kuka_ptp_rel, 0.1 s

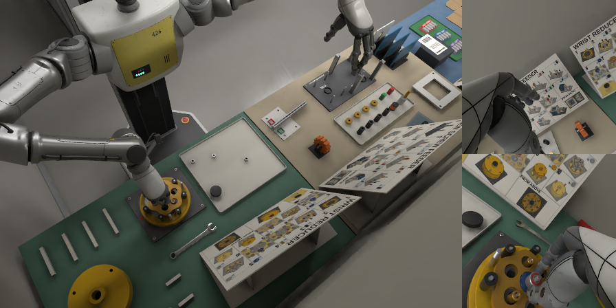R joints 107 72 -110 126 -122 57 -88, 533 -219 67, 0 0 -100, 100 -3 0, 10, tips 15 32 134, 17 66 135, 7 49 67, -11 46 60. L joints 80 83 -34 110 88 -97 46, 591 382 405, 0 0 -100, -100 0 0, 104, tips 9 10 133, 25 -112 135, 7 -113 135, -11 -113 131. Torso joints 646. Base. Camera 915 -279 1025, -35 31 -88, 60 80 4

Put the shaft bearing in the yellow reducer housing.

R: GRIP(10.3)
R: SET_index({index_x -0.2, index_y 2.2, index_z 0.0})
